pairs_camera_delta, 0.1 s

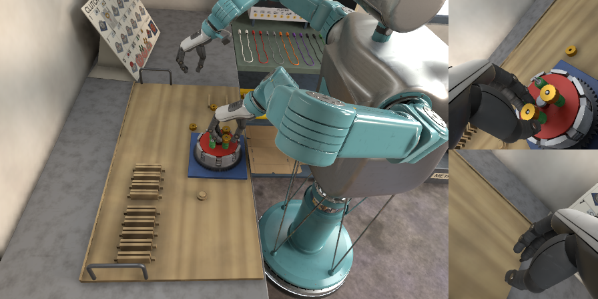R -112 -281 1070, -8 69 72, -100 -2 -9, 26, tips 15 26 125, 24 68 125, 6 67 125. L 7 -34 855, -9 70 71, 99 15 -2, 23, tips 15 -28 125, 24 -66 125, 7 -65 125. Base. Camera 1552, 8 -69 -72

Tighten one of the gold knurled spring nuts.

R: position x=-1 y=+0 z=+0 grip=+1 thumb thumb_x=+0 thumb_y=+0 thumb_z=+0 index index_x=+0 index_y=+0 index_z=+0 middle middle_x=+0 middle_y=+1 middle_z=+0 | L: position x=+0 y=+1 z=+1 rotation rx=+2.4 ry=-18.6 rz=-18.7 grip=+2 thumb thumb_x=+0 thumb_y=+1 thumb_z=+0 index index_x=+0 index_y=-1 index_z=+0 middle middle_x=+0 middle_y=-1 middle_z=+0 | base forward=+0 left=+0 turn_left=+0.0
